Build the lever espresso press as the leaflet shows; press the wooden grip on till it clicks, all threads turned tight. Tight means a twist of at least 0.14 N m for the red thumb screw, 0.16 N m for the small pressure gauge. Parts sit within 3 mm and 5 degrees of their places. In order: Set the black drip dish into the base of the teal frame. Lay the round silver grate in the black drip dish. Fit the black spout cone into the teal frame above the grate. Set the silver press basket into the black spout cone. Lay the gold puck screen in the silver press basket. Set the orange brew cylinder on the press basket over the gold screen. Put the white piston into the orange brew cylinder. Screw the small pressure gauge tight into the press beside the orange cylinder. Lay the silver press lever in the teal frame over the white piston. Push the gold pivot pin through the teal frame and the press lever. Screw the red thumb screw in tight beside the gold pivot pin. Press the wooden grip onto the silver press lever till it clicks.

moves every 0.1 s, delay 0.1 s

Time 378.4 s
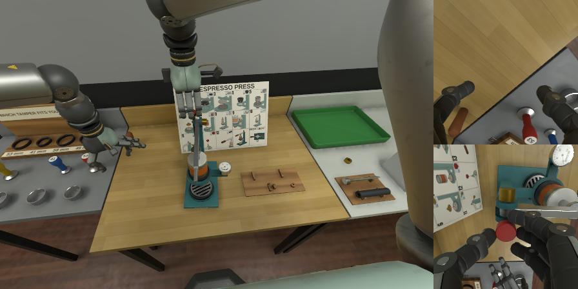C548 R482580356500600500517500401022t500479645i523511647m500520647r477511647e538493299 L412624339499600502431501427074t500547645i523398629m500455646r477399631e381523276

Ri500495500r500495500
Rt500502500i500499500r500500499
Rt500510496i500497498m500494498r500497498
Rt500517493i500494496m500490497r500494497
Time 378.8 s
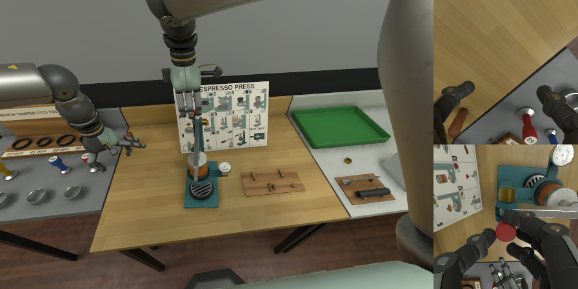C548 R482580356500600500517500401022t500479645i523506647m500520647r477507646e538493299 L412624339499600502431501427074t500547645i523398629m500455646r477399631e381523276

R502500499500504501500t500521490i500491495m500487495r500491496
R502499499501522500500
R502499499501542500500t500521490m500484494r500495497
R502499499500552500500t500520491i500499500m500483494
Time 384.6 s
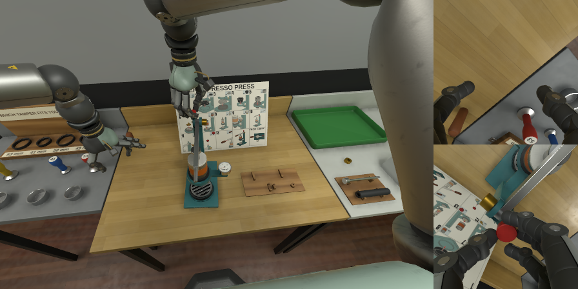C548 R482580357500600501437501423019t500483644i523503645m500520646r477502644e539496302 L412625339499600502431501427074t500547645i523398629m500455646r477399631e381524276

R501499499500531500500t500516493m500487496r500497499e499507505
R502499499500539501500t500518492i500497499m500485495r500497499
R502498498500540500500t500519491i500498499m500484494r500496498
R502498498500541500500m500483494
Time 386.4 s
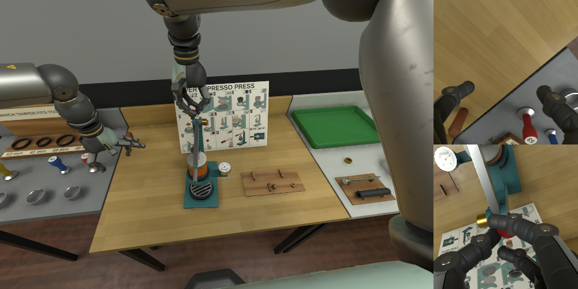C548 R483580358500600501401500515018t500485644i523490638m500521647r477496641e541500306 L412624339499600502431501427074t500547645i523398629m500455646r477399631e381523276

Rt500494500i500517505m500507500r500512503
Rt500489500i500530507m500509500r500521504
Rt500485501i500539507m500509500r500523504
Rt500489501i500539506m500505500r500518503
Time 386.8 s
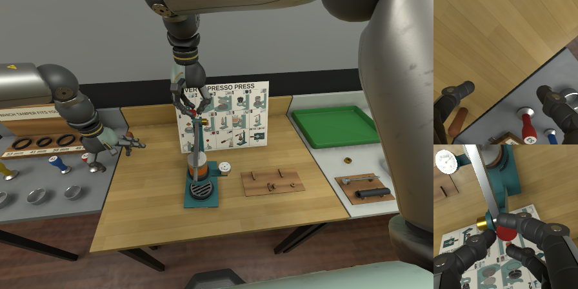C548 R483580357500600501401500515033t500478644i523507642m500528647r477510644e541500306 L412624339499600502431501427074t500547645i523398629m500455646r477399631e381523276

Rt500496500i500518502m500501499r500511501
Rt500501501i500500501m500498500
Rt500503500i500493500r500503500
Ri500493500m500497500
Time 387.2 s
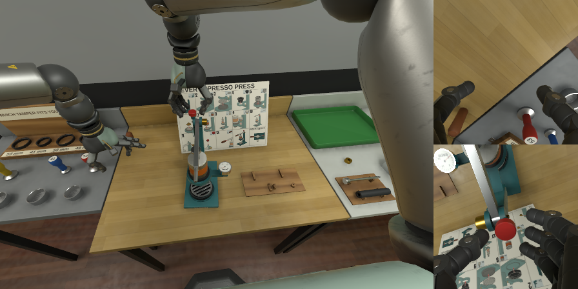C548 R483580358500600501401500515041t500471645i523531647m500530647r477524646e541500306 L412624339499600502431501427074t500547645i523398629m500455646r477399631e381523276

Rm500497500
Rm500497500
Rt500501500r500499500
Rt500501500i500501500m500499500r500501500
R502499498500496500500t500505499i500498500m500498500r500498500
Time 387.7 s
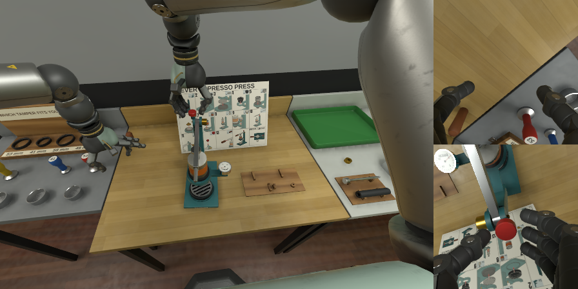C548 R483580358500600501401500515036t500473645i523525646m500526647r477524646e541500306 L412624339499600502431501427074t500547645i523398629m500455646r477399631e381523276

R501499498500480500500t500501500i500499500r500499500
R500499498500463500500t500503500
R499499498500455500500t500499500i500499500m500499500
R499499498500457501500t500501500m500498500r500499500
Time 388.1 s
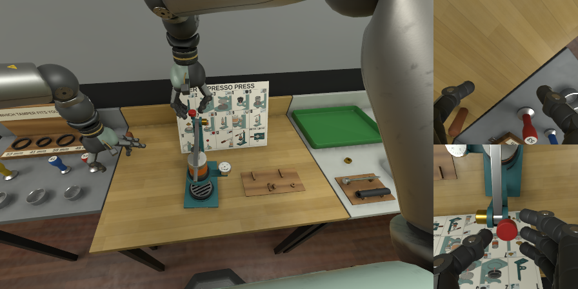C548 R483580357500600501402500478032t500475645i523525646m500525647r477524646e540499305 L412624339499600502431501427074t500547645i523398629m500455646r477399631e381523276

R500500498500474501500t500504500i500495500m500495500r500496500
Rm500495500
Rt500504500i500496500m500495500r500496500
Rt500504500i500496500m500495500r500496500
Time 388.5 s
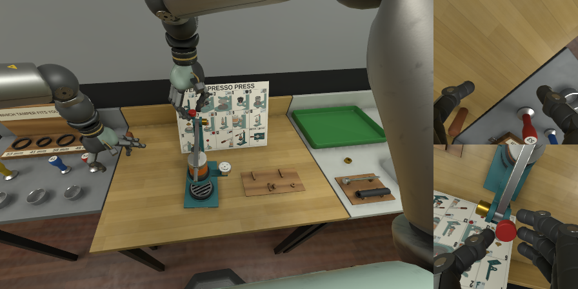C548 R482580357500600501414500449025t500478645i523521646m500521647r477520646e540497303 L412624339499600502431501427074t500547645i523398629m500455646r477399631e381523276

Rt500504500i500496500m500499500r500496500
Rt500504500i500496500r500496500
Rt500499500i500496500r500496500
Ri500496500r500496500
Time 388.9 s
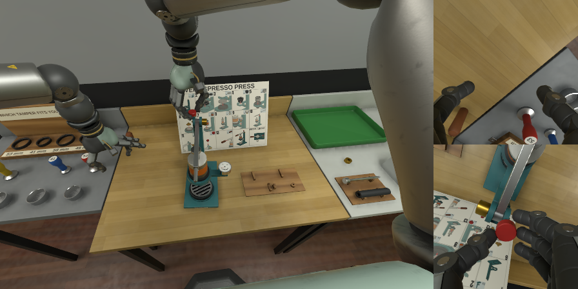C548 R482580357500600501414500449021t500481645i523516646m500520647r477516646e540497303 L412624339499600502431501427074t500547645i523398629m500455646r477399631e381523276

Ri500496500r500496500
Ri500496500r500496500
Ri500496500r500496500
Ri500496500r500496500
Ri500495500r500496500
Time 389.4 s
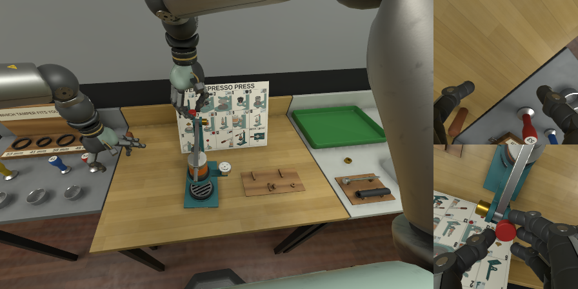C548 R482580357500600501414500449023t500479645i523511646m500520647r477511646e540497303 L412624339499600502431501427074t500547645i523398629m500455646r477399631e381523276

Ri500495500r500496500
Ri500495500r500496500
Rt500504499i500498499m500497499r500499499
Rt500512496i500495497m500493498r500496498
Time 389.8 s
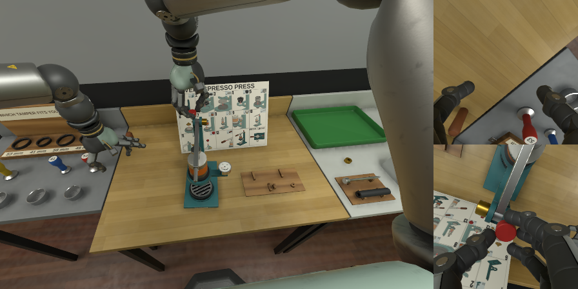C548 R482580357500600500414500449023t500479645i523507647m500520647r477506646e540497303 L412624339499600502431501427074t500547645i523398629m500455646r477399631e381523276

R502499499500502500500m500493498
R502499499500515500500t500513495i500494497m500492497r500496498
R502499499501529500500t500514495i500494497m500490497r500496498
R503498499500535500500t500516493i500493497m500489496r500496498e500507506
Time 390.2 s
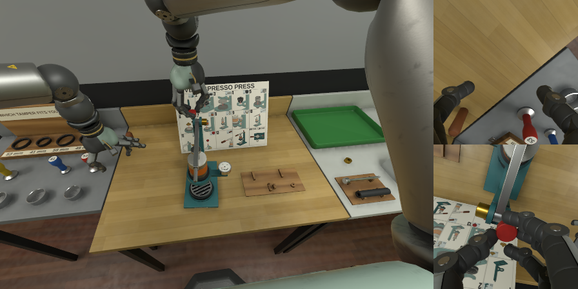C548 R482580357500600501407500463018t500483644i523504645m500519646r477503644e540497303 L412624339499600502431501427074t500547645i523398629m500455646r477399631e381523276

R503498498500535500500t500517493m500487496r500496499
R502498498500530500500t500518491i500494497m500484494r500496498
R501498498500522500500t500518491i500496498m500483494r500496498
R500498499500512500500t500519491i500496499m500481494r500496499
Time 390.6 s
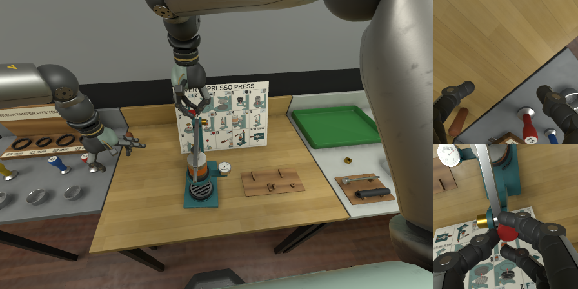C548 R483580357500600501400500508017t500485643i523500644m500520647r477498642e541500306 L412624339499600502431501427074t500547645i523398629m500455646r477399631e381523276

Ri500498499m500480493
hold
hold
Rt500510496i500499500m500490497 L497499504501508503500t500497500m500504500r500498498e501507505
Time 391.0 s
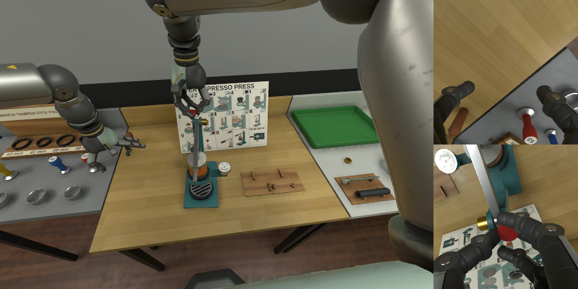C548 R483581357500600501401500515017t500486643i523499644m500520647r477495642e541501307 L412624339499600502431501427074t500547645i523398629m500455646r477399631e381523276

R499498499500501500500t500499500i500500501m500499500r500501500 L494499509503516506500t500494500m500507500
R499498499500500500500i500501500m500501500 L492499513504525509500t500491500m500510500
R500497499r500502500 L490497516504530512500t500489500m500511500r500498498
R501488499t500501499i500503500m500501500r500502500 L491496518503533514500t500490500m500505500
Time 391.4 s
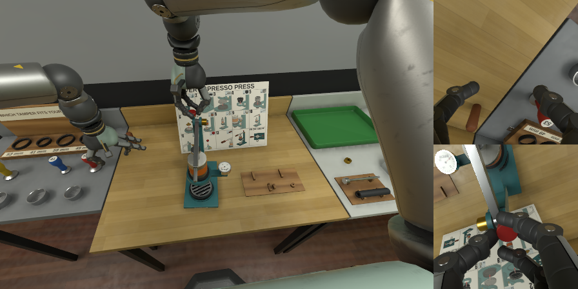C548 R483580357500600501401500515021t500483644i523499644m500521647r477496642e541501307 L409624344491599508414496449061t500541645i523398629m500462646r477400631e382524278

R502479500t500500499i500503500m500501500r500503500 L492495518502533515500t500495500m500505500e511499511
R505476500t500496500i500507501m500505500r500506501 L493493518501533516500t500499500m500501500e511499511
R512479499t500491501i500515502m500508500r500516504e502487489 L494492518500533517500t500496499i500501501m500508499r500498498e514497512
R529481500501499501500t500488501i500521502m500509499r500523504e519483489 L495491518498532518500t500498500i500500499m500501500e513500513
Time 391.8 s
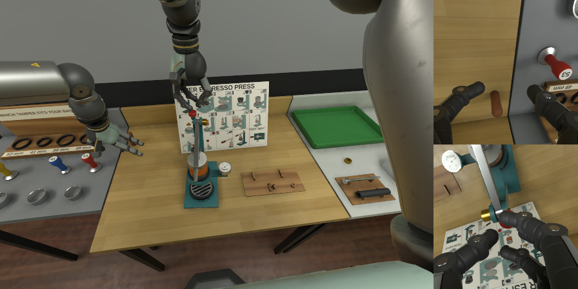C548 R484573358500600501401500515025t500481643i523504644m500524647r477500642e540498304 L405623352476595519403476496050t500535645i523398629m500467646r477400632e386523281

R547483501i500519501m500506499r500522503e535484493 L497491518497531518500t500496499i500501500m500505499e514501513
R559490501t500494501i500513501m500502500r500515502e547488496 L497492519496531519500t500499500i500499499m500499500r500496496
R563499499500500501500t500498501m500499500r500508501e551493498 L497492521495530520500r500496496e518500514
R564507498t500501501m500498501r500504501e553499497 L496493521493529522500i500499500m500498501e518505516
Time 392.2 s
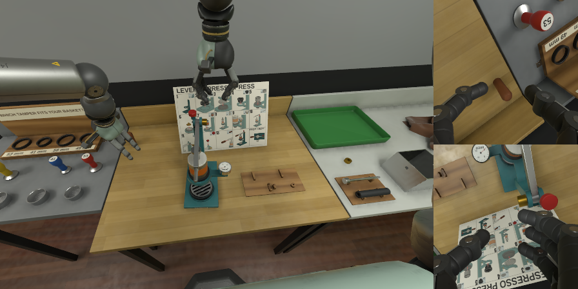C548 R504567359499600502401498515041t500471645i523524646m500531647r477523646e555491300 L402619361462588529421453540043t500532645i523398629m500471646r477401632e392521286

R561513496t500501500m500497500e549504498 L497494520492528522500r500497498
R554517494500500499500m500497500e544508500 L496495521491528522500
R545517493m500497500r500501500 L497496522490527523500r500497497e519509516
R532513493499500499500 L498499521489526524500e519514517
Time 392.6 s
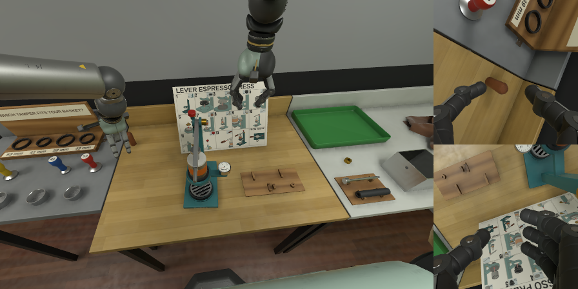C548 R528573357498600502401498515038t500472645i523525646m500528647r477525647e578491299 L399617371449577537464441572046t500532645i523397629m500469647r477399630e400521292

R520507493 L497502521488525524500e518516516
R510503495 L497503522487524524500e521516516
R503500497500500499500 L497506521486522525500e522521517
L499509521485522526500e520526516
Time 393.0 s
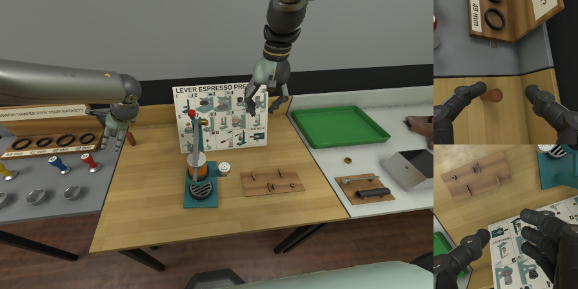C548 R536576355499600501401499515036t500472645i523525646m500526647r477526647e586493297 L398618381438565545513453587046t500532645i523397629m500469647r477397629e407527299

L499512519485520525500e516530514
L500515517485519525500e514535513
L500516515486516523500e512537511
L500516511489511517500e509533507
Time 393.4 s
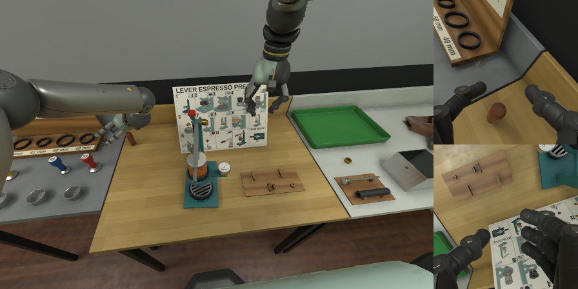C548 R536576355500600501401500515036t500472645i523525646m500526647r477526647e586493297 L398624390431552550550485585046t500532645i523397629m500469647r477397629e414539304

L499513506493507511500e506524505
L500506502e502513501
hold
L500499498500500500500
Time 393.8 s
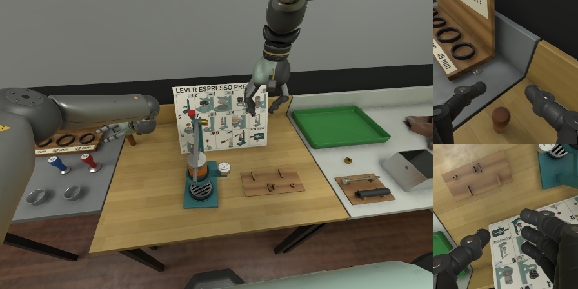C548 R536576355500600501401500515036t500472645i523525646m500526647r477526647e586492297 L398628393428547552559500581046t500532645i523397629m500469647r477397629e416548306

hold
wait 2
R499500499
L500500498
hold
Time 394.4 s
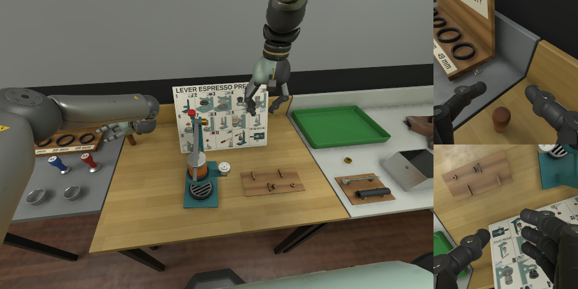C548 R536576355500600501401500515036t500472645i523525646m500526647r477526647e586493297 L398628393428547552559500581046t500532645i523397629m500469647r477397629e416548306

hold
hold
L502506496
L504515494
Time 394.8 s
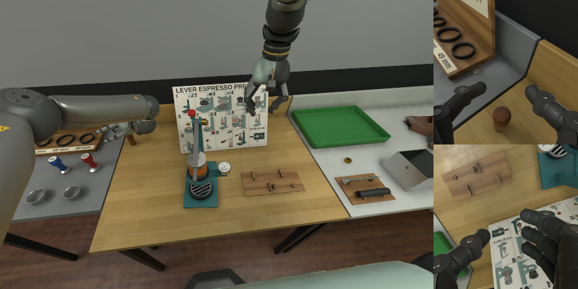C548 R536576355500600501401500515036t500472645i523525646m500526647r477526647e586493297 L398629393428547552559500581046t500532645i523397629m500469647r477397629e416548306

L505525494e504523501
L504529496t500499500m500502500e503529500
L501528496t500495500m500505500
L501524498m500505500
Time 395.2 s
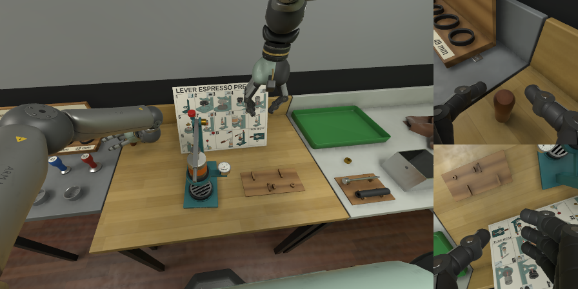C548 R536577355500600501401500515036t500472645i523525646m500526647r477526647e586493297 L399640391428547552559500581044t500532645i523397629m500470647r477397629e417557306

L500517499t500495500m500505500e503518499
L500511498m500506499r500501501e500515498
L499504498t500490497i500503502m500516495r500505504e499507499
Lt500499500i500500499m500502500r500500501
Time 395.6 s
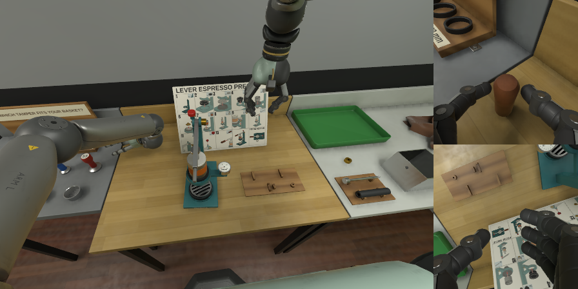C548 R536576355500600501401500515036t500472645i523525646m500526647r477526647e586493297 L400647391428547552559500581032t500527645i523398629m500477646r477398629e418564306

Li500499499m500496501r500499499
Lt500498500m500502500
Lt500488496i500502502m500519493r500503503
Lt500479492i500506505m500532485r500506505
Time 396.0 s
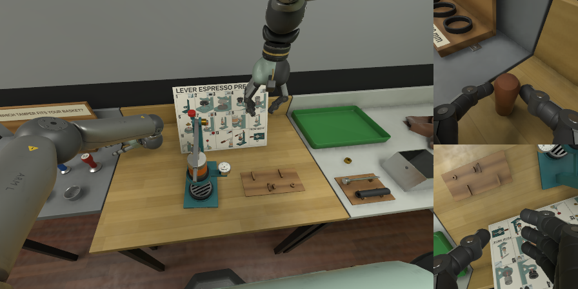C548 R536577355500600501401500515036t500472645i523525646m500526647r477526647e586493297 L399647391428547552559500581027t500525644i523397629m500479646r477398629e418564306

Lt500477490i500506505m500533483
Lt500476490i500506505m500533483r500506505
Lt500477491i500506505r500506505
Li500507505r500507505
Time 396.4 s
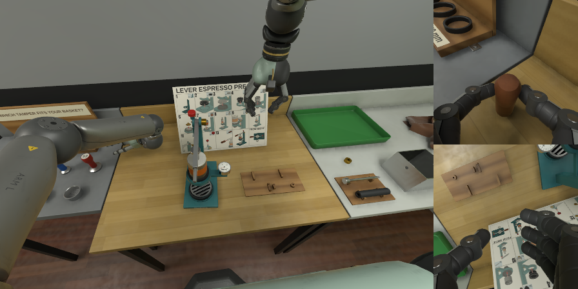C548 R536577355500600501401500515036t500472645i523525646m500526647r477526647e586493297 L399647391429547552559500581022t500522643i523404635m500482645r477404635e418564306

Li500507505
Li500507504
L500498498i500507504r500505503
L500492498
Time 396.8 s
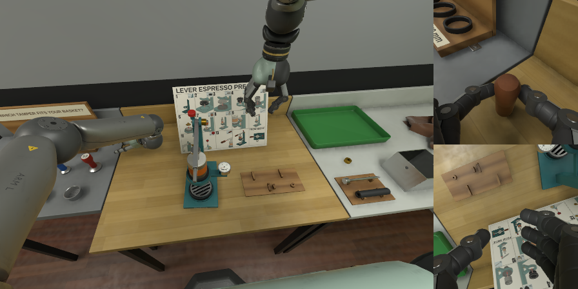C548 R536577355500600501401500515036t500472645i523525646m500526647r477526647e586493297 L399647391429547552559500581022t500522643i523412640m500482645r477411640e417564306

L500484499i500506503r500505503
L498474500498499499500
L497466501496499498500i500505502r500503501
L499462499498500499500
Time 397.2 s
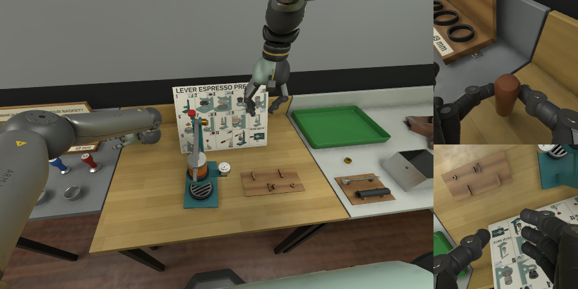C548 R536577355500600501401500515036t500472645i523525646m500526647r477526647e586493297 L399639391429548551558501581022t500522643i523419644m500482645r477416643e416560306

L502462497502500501500i500503501r500502501
L502469496503500501500r500504502
L501478497
R500499499 L500488498
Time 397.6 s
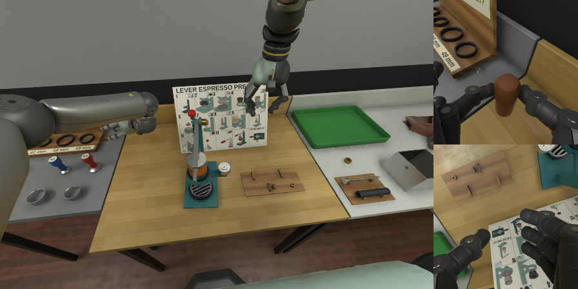C548 R536577355500600501401500515036t500472645i523525646m500526647r477526647e586493297 L399625391429548552559500581022t500522643i523422645m500482645r477420644e412551305

hold
L500499499
hold
B499500500
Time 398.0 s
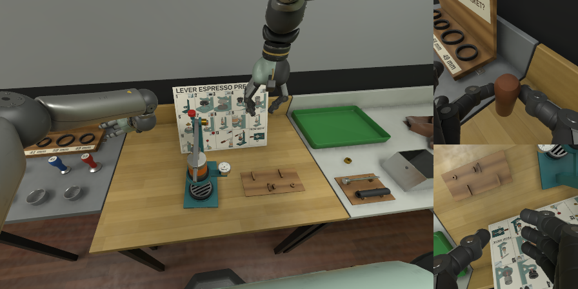C548 R536577356500600501401500515036t500472645i523525646m500526647r477526647e586493297 L400624391429548552559500581022t500522643i523422645m500482645r477421645e412549304

B492500500
B478500500
B463500499
B451500499
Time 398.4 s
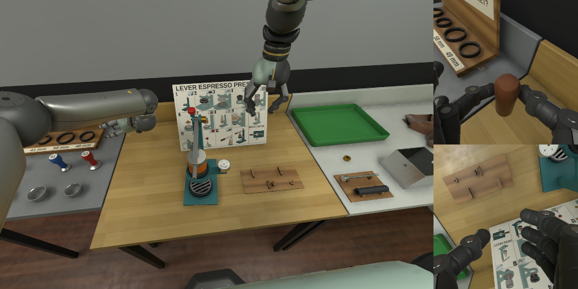C548 R536577354500600500401500515036t500472645i523525646m500526647r477526647e586492296 L400625389429548551559501581022t500522643i523422645m500482645r477421645e412549303

B444501499
L500498497501500500500 B442501500
B446500500
L499504504 B453500500
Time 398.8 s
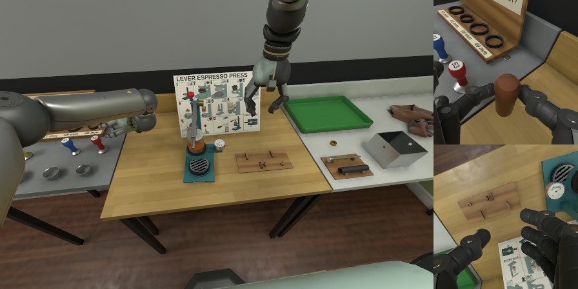C548 R536576356500600502401499515036t500472645i523525646m500526647r477526647e586493301 L399623391429547552559499581022t500522643i523422645m500482645r477421645e411549309

B465500499
L501500501 B481500499
hold
hold
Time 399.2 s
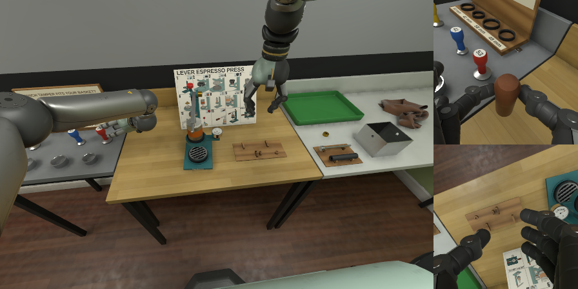C548 R536576357500600502401499515036t500472645i523525646m500526647r477526647e585493300 L399623392429547552559499581022t500522643i523422645m500482645r477421645e412550307

hold
hold
hold
hold
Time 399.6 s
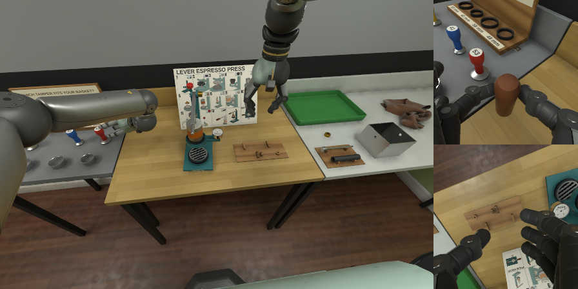C548 R536577355500600501401500515036t500472645i523525646m500526647r477526647e586493296 L400624390429547552559500581022t500522643i523422645m500482645r477421645e412549303

hold
hold
hold
hold
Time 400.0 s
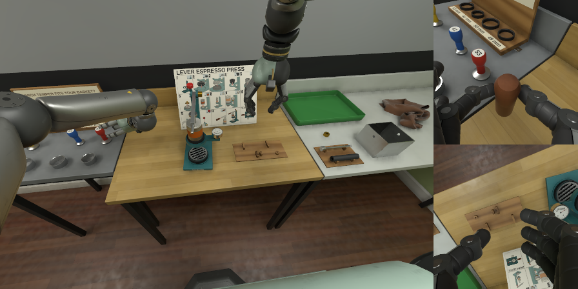C548 R536577356500600501401500515036t500472645i523525646m500526647r477526647e586493298 L399624391429547552559500581022t500522643i523422645m500482645r477421645e412549305

R490497504500499502500t500503500i500497500m500496500r500497500 L503492490500501492500
R479494510500498504500i500499500m500498500r500498500 L507486481501502483500
R464489517499496508500t500510498i500495499m500494499r500494499 L510486475506498475500e460481478
R451485522499495511500t500502500i500498500m500498500r500498500 L515491472512492469500e463483476
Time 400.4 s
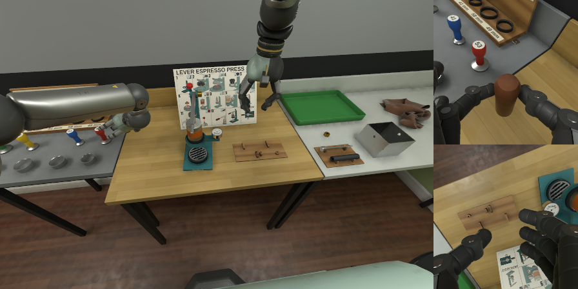C548 R530575359495600500401495513032t500474645i523524646m500524647r477524647e582493299 L401620386438557553559489580022t500522643i523422645m500482645r477421645e404545301

R445486525500494512500t500505499i500497500m500496499r500497499 L522495471514488466500e468486477
R443489526500494512500t500498501i500500501m500501500r500500501 L529497468513486465500e472487477
R445497525501495510500m500501500 L534497464512484466500e478492481
R446506524502496509500t500498501r500501500 L538496461510483467500e483490483
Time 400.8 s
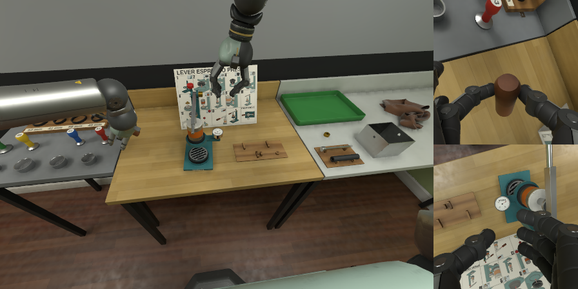C548 R506570370479598498402479504026t500478644i523522647m500521646r477522647e569497306 L413619373460572557528450582022t500522643i523422645m500482645r477421645e390539291

R451513523502496508500 L543496458509481467500e491485488
R460516520502497506500 L546495457507480469500e498485494
R473516514502498503500 L550494457505480472500e509480502
R484514509502498502500 L551492458503479475500e520472508
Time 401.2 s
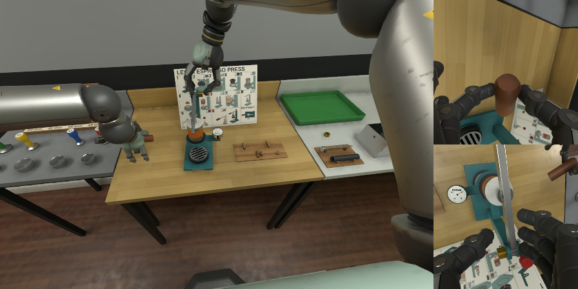C548 R486576380470595498405470499028t500477645i523522647m500522646r477522646e552506312 L431617356479578558479438576022t500522643i523422645m500482645r477421645e386533285

R494508503 L552490459502479478500e532464512
R501502500 L552488461501479480500e543459513
L552485463500478482500e554454511
L551482465499477484500e561453506
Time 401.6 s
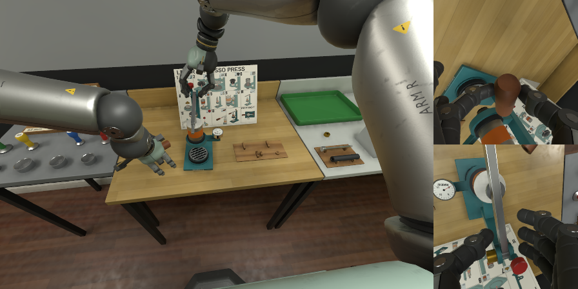C548 R482579382469595499405469497028t500476645i523522647m500522646r477522646e548510314 L452613339486582555439449560022t500522643i523422645m500482645r477421645e398518289

L552478467499474486500e567454500
L552474469499472487500e567457492
L548471475501471489500e564461484
L541470481503471490500e558466478
